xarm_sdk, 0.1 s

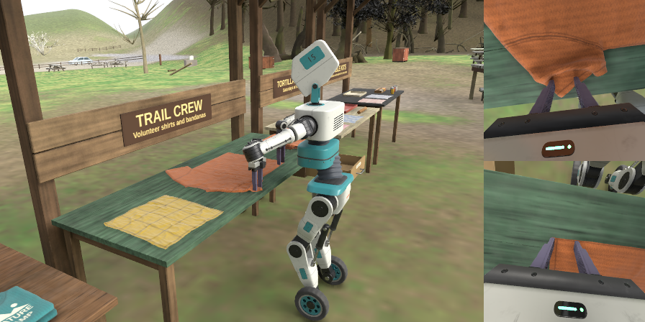R 388 -241 815, 0 0 -100, 2 100 0, 50. L 317 235 815, 0 0 -100, -2 -100 0, 50. Base. Camera -664 2060 1654, 48 -82 -31, -86 -50 -2
right.set_servo_cartesian([387.6, -241.3, 814.6, 180.0, -0.1, 179.1])
right.set_gripper_position(331)
left.set_servo_cartesian([316.7, 235.0, 814.8, 179.7, -0.1, -0.9])
left.set_gripper_position(329)
base.move(0.0, 0.0, 0.0)

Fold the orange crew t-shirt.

right.set_servo_cartesian([387.9, -242.3, 812.6, 180.0, -0.1, 179.1])
right.set_gripper_position(334)
left.set_servo_cartesian([316.7, 235.0, 813.7, 179.8, -0.1, -0.8])
left.set_gripper_position(330)
base.move(-0.1, 0.0, 0.0)
